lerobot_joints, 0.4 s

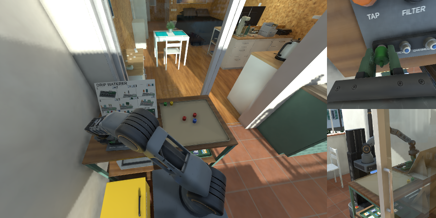R joints -56 46 82 -10 48 66, 384 445 59, 15 -1 -99, -6 -100 0, 27. Torso joints 486. Base. Head -7 47. Camera 19 157 693, 68 -8 -73, -12 -99 0
{"j1.pos": -56.4, "j2.pos": 45.6, "j3.pos": 82.3, "j4.pos": -9.9, "j5.pos": 48.5, "j6.pos": 66.0, "grip.pos": 29, "t1.pos": 485.7, "forward.pos": 0.0, "left.pos": 0.0, "turn_left.pos": 0.0, "pan.pos": -7.1, "tilt.pos": 47.0}

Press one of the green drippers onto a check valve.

{"j1.pos": -54.7, "j2.pos": 46.8, "j3.pos": 80.0, "j4.pos": -4.6, "j5.pos": 51.0, "j6.pos": 60.8, "grip.pos": 0, "t1.pos": 485.7, "forward.pos": -0.1, "left.pos": 0.0, "turn_left.pos": 0.0, "pan.pos": -7.1, "tilt.pos": 47.0}
